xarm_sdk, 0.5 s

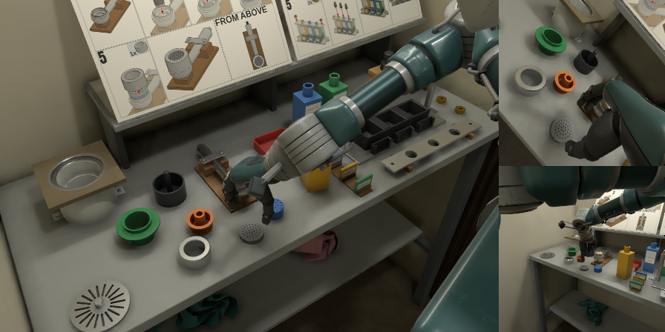R 490 -138 69, 0 1 -100, 100 7 0, 58, tips 15 10 124, 24 83 126, 6 84 126, -10 41 62, -22 40 57. Camera 84 276 680, 53 -54 -66, -73 -68 -3
arm.set_servo_cartesian([490.2, -137.5, 69.4, -179.9, -0.8, 94.0])
arm.set_gripper_position(517)
arm.move_thumb(15.1, 10.0, 124.5)
arm.move_index(24.0, 83.2, 125.7)
arm.move_middle(6.3, 83.6, 125.7)
arm.move_ring(-10.0, 40.7, 61.6)
arm.move_little(-21.6, 39.6, 57.4)

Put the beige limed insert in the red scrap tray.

arm.set_servo_cartesian([545.5, -171.4, 144.8, -179.8, -0.2, 74.7])
arm.move_thumb(15.2, 10.2, 124.5)
arm.move_index(24.0, 83.4, 125.7)
arm.move_middle(6.2, 84.1, 125.7)
arm.move_ring(-10.0, 40.3, 66.1)
arm.move_little(-21.6, 39.6, 59.4)
